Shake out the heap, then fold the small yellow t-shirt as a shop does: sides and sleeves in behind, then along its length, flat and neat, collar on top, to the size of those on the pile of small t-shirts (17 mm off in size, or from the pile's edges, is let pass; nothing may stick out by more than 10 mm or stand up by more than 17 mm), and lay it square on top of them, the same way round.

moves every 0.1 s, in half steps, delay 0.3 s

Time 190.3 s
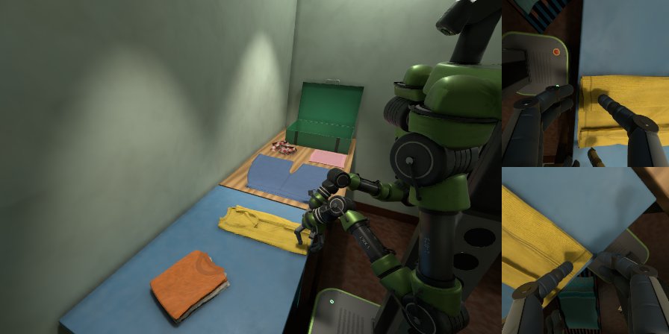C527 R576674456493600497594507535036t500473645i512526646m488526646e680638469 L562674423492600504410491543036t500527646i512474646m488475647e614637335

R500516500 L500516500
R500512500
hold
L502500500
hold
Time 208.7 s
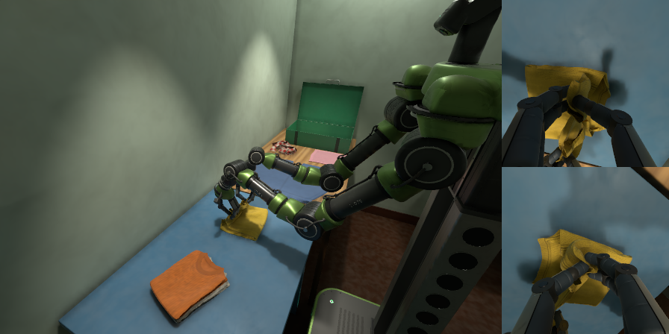C527 R499664483512599494599489510000t500496644i512507647m488510642e594626475 L480664456513599494409514539000t500491638i512478646m488477647e557625401

R573442471500494500500 L577442468
R577444470500494500500 L580444467500502500500
R577446470500494500500 L581446469500502502500
R573452471499494502500 L577452470
R565458473499494502500 L567458473
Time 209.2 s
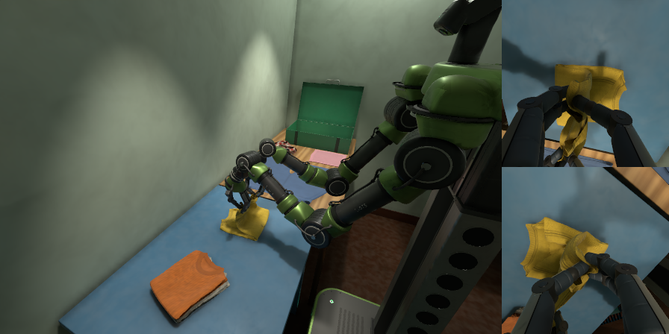C527 R512650478511599494598490514000t500496644i512507647m488510642e600630473 L493650450511599495409512539000t500491638i512478646m488477647e564630398

R550468479 L552470479500500500500
R533478485500496500500 L536478487
R513492495 L515492494
R495502503500500498500 L495500503
R476510510499502496500 L474510511498500499500
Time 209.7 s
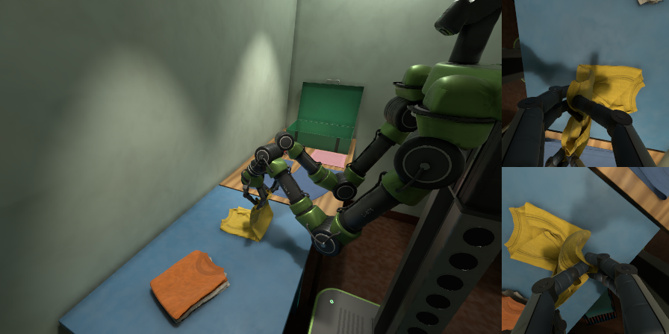C527 R526640472509599495598492519000t500496644i512507647m488510642e608634471 L508640444510599495409511540000t500491638i512478646m488477647e571634394

R463516516499504496500 L459518517497500497500
R453522518499504496500 L447524519
R448526521500504498500 L442526523500500498500
R448530521500504498500 L442530523500500498500
R448532521500504500500 L444530522
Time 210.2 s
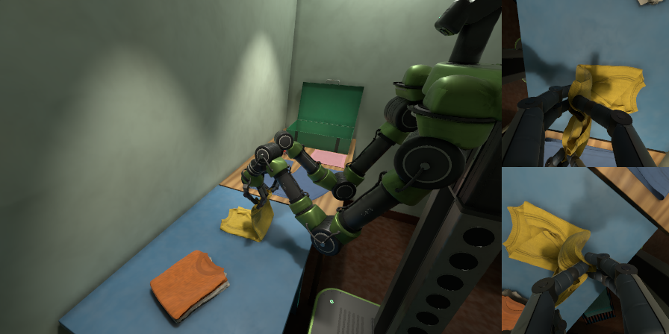C527 R525641473511599494598490519000t500496644i512507647m488510642e606634472 L507641445511599494409512540000t500491638i512478646m488477647e570634395

R451536519500506500500 L448536521
R453540518502506500500 L450540521
R453546518502506500500 L452546520
R453550520 L451548519
R457550519500506502500 L455550518
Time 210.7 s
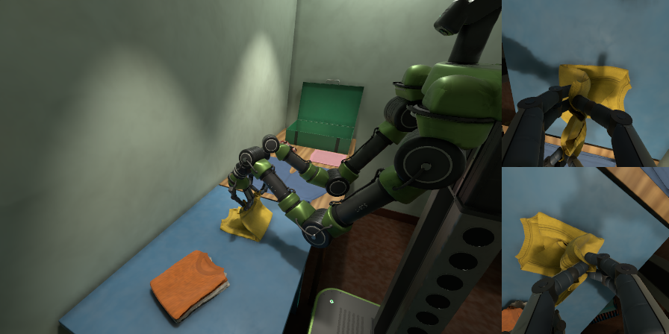C527 R513648478513599493598488515000t500496644i512507647m488510642e599630474 L494648450513599493409514540000t500491638i512478646m488477647e563629398

R461548516500506502500 L460548514
R468544512 L466544513
R474540511 L472540511
R478536510500502502500 L476536510
R480536509 L480534509
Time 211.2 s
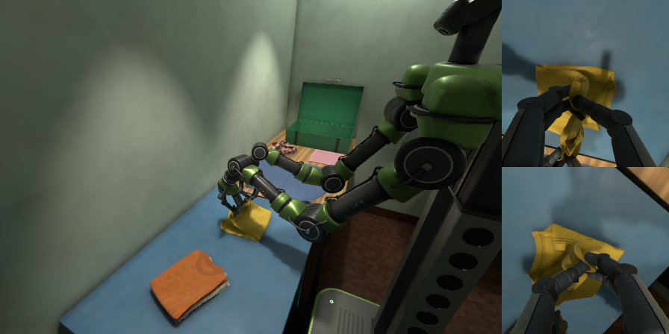C527 R502659482514599493599487511000t500496644i512507647m488510642e594626475 L483659455513599493409514540000t500491638i512478646m488477647e558626401

R483532506 L480532509
R485530506502502500500 L483530506
R489528505 L486528503
R493524504 L492524502
R498516500 L496516501
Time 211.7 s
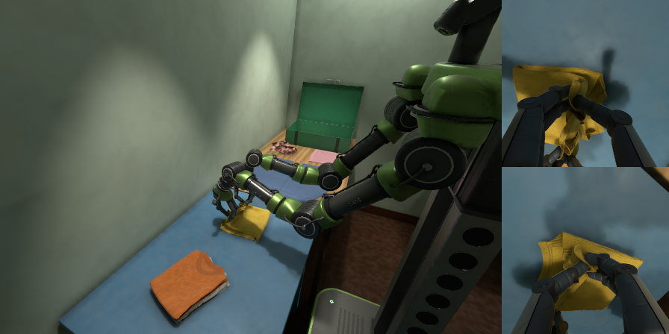C527 R497668484513599493599488510000t500496644i512507647m488510642e592624476 L477667457513599494409514540000t500491638i512478646m488477647e555623402

R500506500
R502500500500500502500
hold
L502498500
Ri500475487
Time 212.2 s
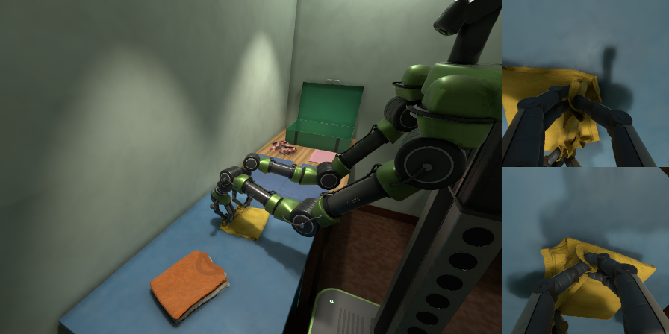C527 R495672485513599494599487509000t500496644i512507647m488510642e590623476 L475672458512599494409514540000t500491638i512478646m488477647e553622403

R500500500500502502500t500515491i500484491m500496499 L502498500500500502500t500498498i500516494m500517494
R500500500501502504500t500496499i500500497m500504502 L502498500503500503500t500517506i500507498m500508498
R500498500501500506500t500483502i500512499m500510504 L502498500503498505500t500530508i500501500m500501500
R500498500504500507500t500481503i500514500m500511504 L502498500503498505500t500530506i500496501
R498498500504500507500t500483502i500513500m500509502 L502498500503500505500t500520503m500496501
R498498500504500507500t500493500i500506500m500504500 L502498500503500505500t500507501i500497501
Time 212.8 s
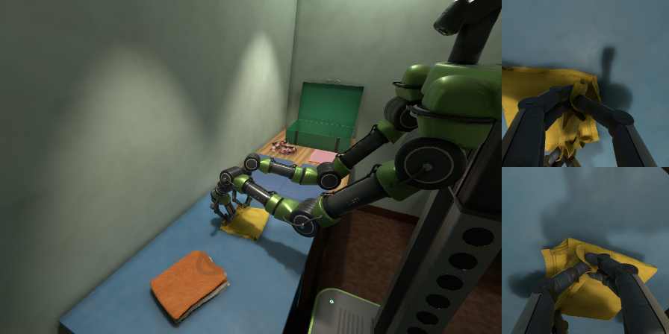C527 R495673485512599494599489508000t500496643i512508647m488511643e591624476 L475673458511599494409513540000t500496639i512481646m488480646e554623403

R498498500502500508500t500499500m500501500 L502498500504500507500i500499500
R499498502502500508500 Lt500499500
R499498502503502505500 L502498500502500508500
R499498502503502505500 L502498500501500506500
hold
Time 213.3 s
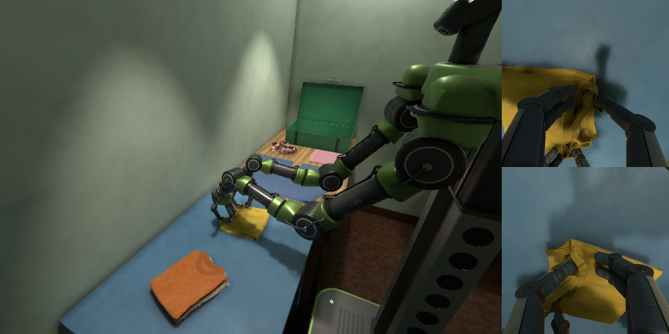C527 R494672485507600496599494508028t500477645i512521646m488521646e593625475 L474672458507600497408508540029t500524646i512478647m488479647e556625401

L502498500502500501500
hold
hold
hold
R498498500502500508500 L496500501501500506500
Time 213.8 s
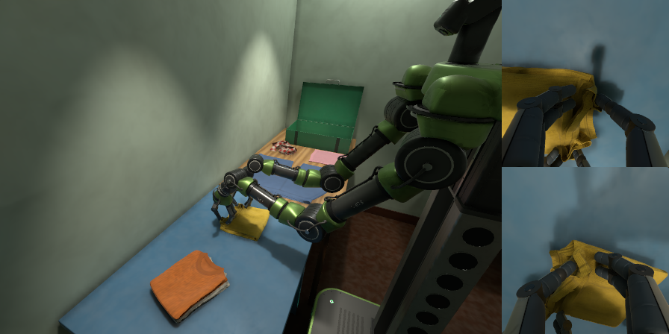C527 R493672486503600498600497507027t500478646i512521646m488521647e594626475 L474672458504600498408504540028t500524646i512478646m488478647e557626400

R492500502501500514500 L493500504505500511500
R490500502502500518500 L491500504506500515500
R489500505502500518500 L491500504506500517500
R489500505504500517500 L490502502506500517500
R487500505504502517500 L489502505508500516500
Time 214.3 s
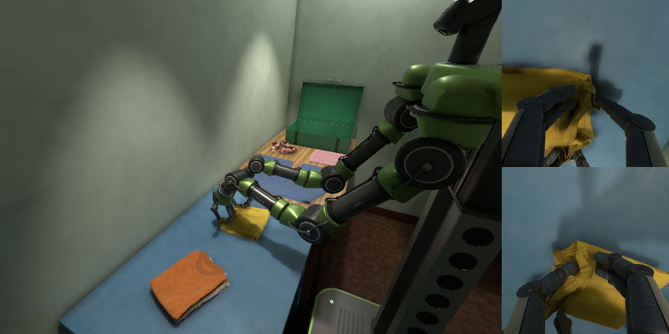C527 R492673486498600499600502507027t500478646i512521646m488521647e595627475 L473673459500600501408500540028t500524646i512478646m488478647e558627400

R487500505502502518500 L488502503508500516500
R487500505502502518500 L488502503506500515500
R485500506501502514500 L488502503505500511500
R483502506 L487500505504500507500
R483502506501502506500 L487502505
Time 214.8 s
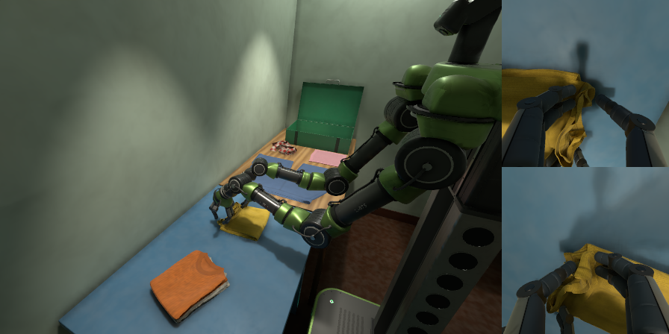C527 R489673487485599501599515506027t500478646i512521646m488521647e599630474 L470673460487599506409486539028t500524646i512478646m488478647e562629397

R481502507 L485502506501500504500
R481502507499502504500 L485502506501500504500
R479500507499502504500 L486500503501500504500
R482502509499502504500 L486500503503500503500
R480502509501502504500 L487500505
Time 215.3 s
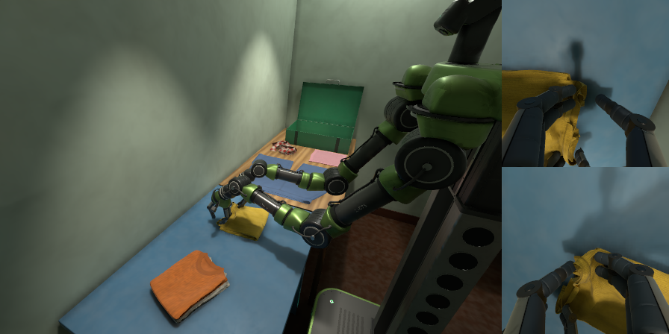C527 R484674489479598503598521505027t500478646i512521646m488521647e599629475 L467674461483598508410481539028t500524646i512478646m488478647e561629397

R480502509501502504500 L487502505501500504500
R480502509501502504500 L487500505501500504500
R487502507 L490500502
L496498501
hold
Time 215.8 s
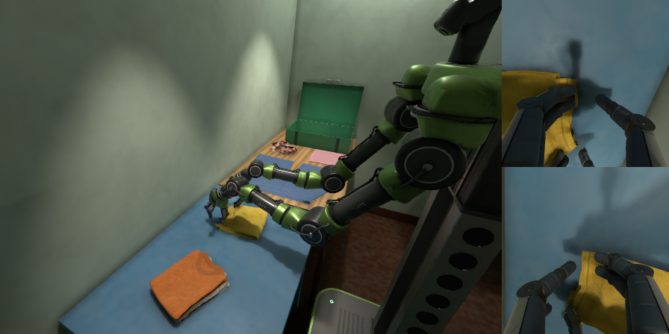C527 R479674491477597503597523504027t500478646i512521646m488521647e595627476 L463675462480598509410478539028t500524646i512478646m488478647e560628398

hold
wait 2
R502480500t500495500i500505501m500505500 L502482500t500504500i500496500m500495500
R501464498 L502464500
R501454498i500504500 L502452500
R503454497 L504454499i500498500
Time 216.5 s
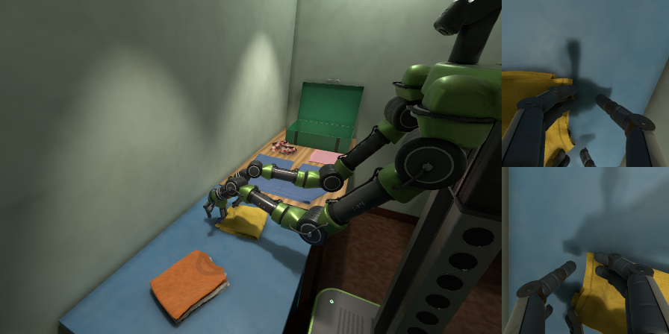C527 R478675492476597503597524503027t500478646i512522646m488521647e594626476 L462675463480597509411477539029t500524646i512478646m488478647e559627399

R511458495500498498500 L515460494500498500500
R524462488500494498500 L530464486500496498500
R544466479499492496500 L556466476500494498500
R562468468501490496500 L578466466498492499500
R577470462501492496500 L597470459497492497500
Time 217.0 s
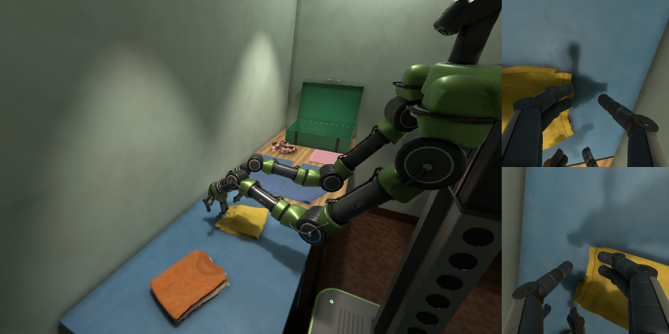C527 R478666491476597503597524504036t500473646i512526646m488526647e594626476 L463666462479597510410477538037t500527646i512474647m488474647e559627399

R584472458501492496500 L606474455497492497500
R585480460501492496500 L605480459499492496500
R583486463499492494500 L602488462499492496500
R577494468499492496500 L591494469
R573498471 L582498475
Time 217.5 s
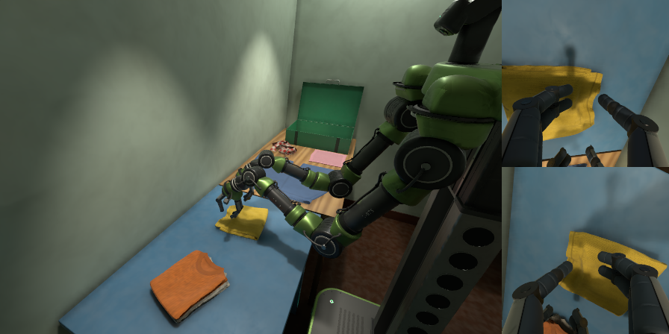C527 R493659484479598502597521510037t500473646i512526646m488526647e603632473 L482659454481598507408479533037t500527646i512474647m488474647e570635393

R570502474 L575500479
R568502477 L573502479
R568504477 L569506480
R568508477501498498500 L569510480
R567514479 L565514481
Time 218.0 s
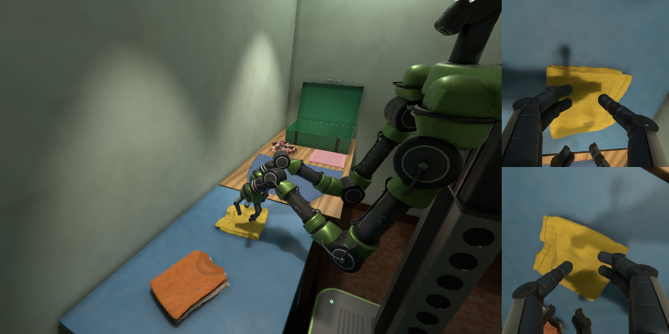C527 R510658477480598501597520514037t500473646i512526646m488526647e617638470 L501658448482598507407480531037t500527646i512474647m488474647e583640384

R563516480 L560516483
R544512487 L541512490
L521504495
L506500499
hold
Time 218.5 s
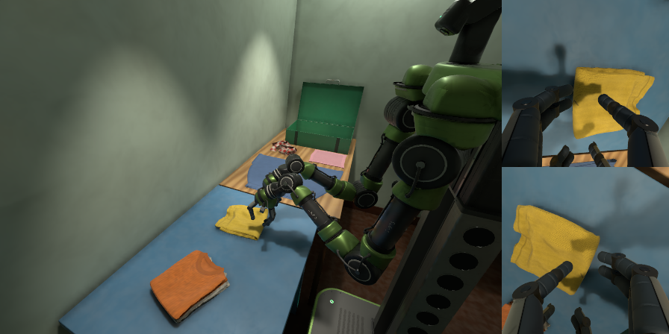C527 R524661472481598501597519515037t500473646i512526646m488526647e630642468 L515661444482598507407481531037t500527646i512474647m488474647e593643376

hold
hold
R506498500 L505498503 B500500501
R510498506 L506498507 B501501503
R513498511500502500500 L509498512500502500500 B502501506
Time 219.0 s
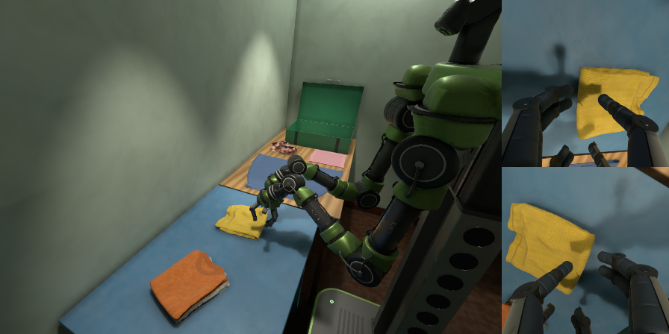C527 R525661472481598501597518515037t500473646i512526646m488526647e633642468 L516661444482598506407481531037t500527646i512474647m488474647e595643374

R514500515500504500500 L512500516500504500500 B503501508
R519500520500506500500 L515500521500506500500 B503502510
R524500523500506500500 L519500526500506500500 B504503512
R529498526500506500500 L521498530500506500500 B505503515
R533498530500508500500 L526498533500508500500 B505503517
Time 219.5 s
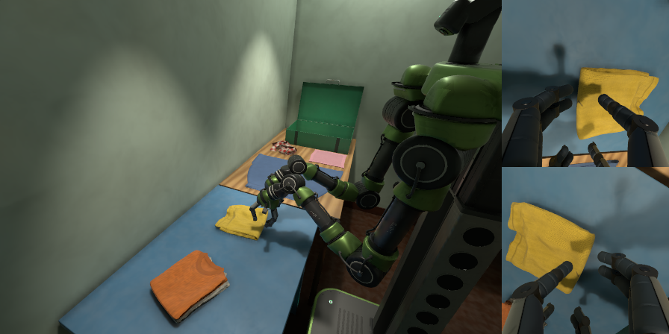C527 R525661472481598501597518516037t500473646i512526646m488526647e633643468 L516661443482598506407481530037t500527646i512474647m488474647e595643374

R536500535500508500500 L526498538500510500500 B505503518
R540498539500510500500 L530498541500510500500 B506503519
R542498541500510500500 L532498543500510500500 B507504521
R544498544500510500500 L534500547500510500500 B507504522
R545500544502510500500 L533500548500510500500 B507504523
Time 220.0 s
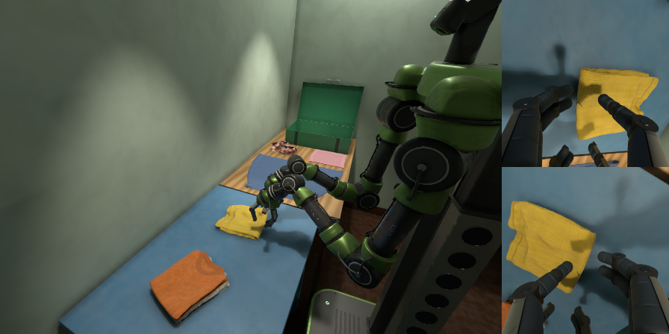C527 R525661471481598500597519516037t500473646i512526646m488526647e632643467 L516661443482598506407481530037t500527646i512474647m488474647e593643373

R546500546502512500500 L537500550502512500500 B507504524
R548498547500512500500 L538498552502512500500 B507505524
R549500548500512500500 L539498553500512500500 B507505524
R550498546500512500500 L538498551500512500500 B508505524
R549500547502512500500 L537500550500512500500 B508505525
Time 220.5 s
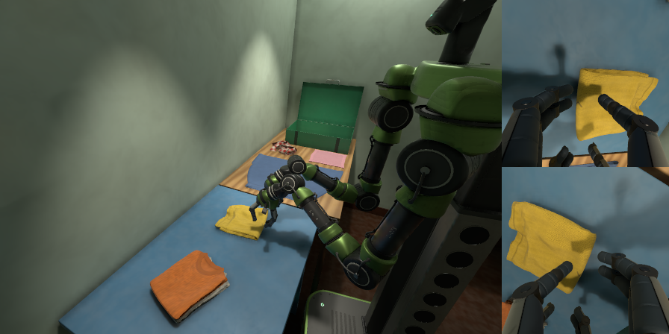C527 R525661472481598501597519516037t500473646i512526646m488526647e632644466 L516661443482598506407481530037t500527646i512474647m488474647e591643372

R548500548502512500500 L534500551502512500500 B508504524
R545498545500512500500 L535498549502512500500 B507504523
R546498544500510500500 L534498548500510500500 B507504522
R544498543500510500500 L533498544500510500500 B506504521
R541498539502510500500 L531498541500510500500 B506504520
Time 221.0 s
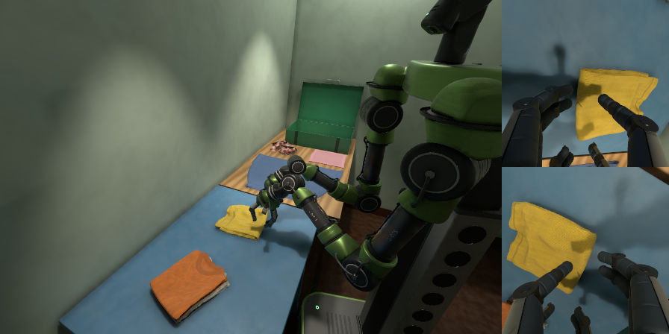C527 R525661472481598501597519516037t500473646i512526646m488526647e632643463 L515661443481598506407481530037t500527646i512474647m488474647e590642370

R537500536500510500500 L528498539500510500500 B505504519
R534500532500508500500 L526498536500508500500 B505503517
R530500528500508500500 L524500532500506500500 B505502514
R528498524 L522500528502506500500 B504502512
R522500522502506498500 L518500524502506500500 B503502511
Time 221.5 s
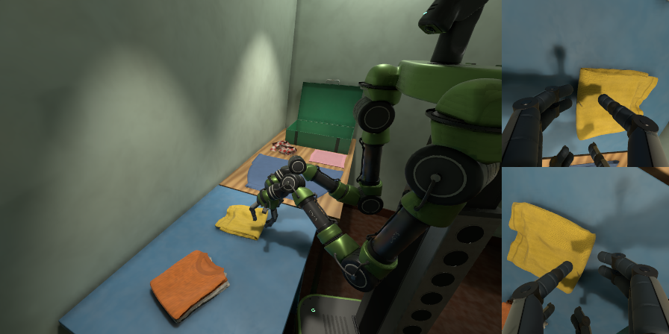C527 R525661472481598500597519515037t500473646i512526646m488526647e632642458 L516661443481598506407481531037t500527646i512474647m488474647e589641369

R518498516 L514498518 B503502509
R515498512 L511498511500504500500 B502501506
R509498507500502500500 L507498507 B501501503
hold
R504498500
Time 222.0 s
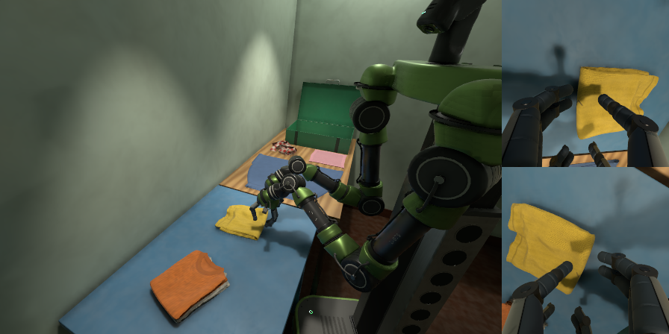C527 R525661472481598501597519515037t500473646i512526646m488526647e631641455 L516661444481598506407480531037t500527646i512474647m488474647e588641368

hold
hold
R500498502t500499500 L496500498t500501500
R485500520500506496500t500491500i500509500m500509500 L477500491498502498500t500509500i500491500m500491500
R473500539499512494500t500483500i500517500m500517500 L456500483497506494500t500516500i500483500m500484500
R461504552499516492500m500515500 L440504479497508492500i500485500m500485500
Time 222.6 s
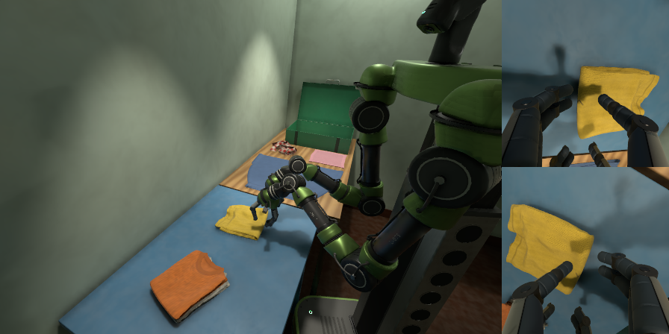C527 R526661472481598501597519515037t500473646i512526646m488526647e631641454 L516661444482598506407481531037t500527646i512474647m488474647e588641368

R461506554499516490500 L436508478497508492500
R461508552499516490500 L440510481497508492500
R466508546499516490500 L446510483497508492500
R469510541501516490500 L451512486495508491500t500501500
R470514535501516490500 L455516488495506491500
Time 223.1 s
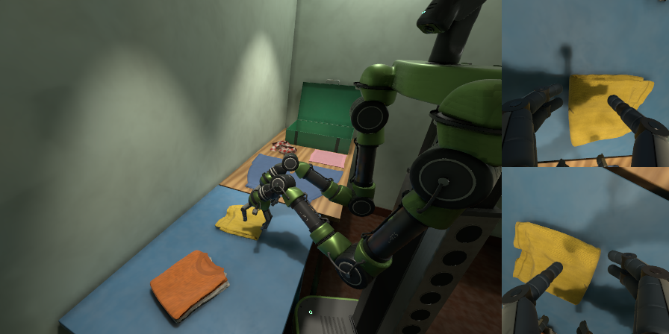C527 R521662479485599501599515508066t500458646i512541647m488541647e621643456 L509662442486599505407485535066t500542646i512459647m488459647e583640370

R470520531499514492500 L457520491497506492500
R470526529499512494500 L460526495499504492500
R471532525499510494500 L462532495499504494500
R473536521499510494500 L466538498497504494500
R480538516499510494500 L474540497497504494500
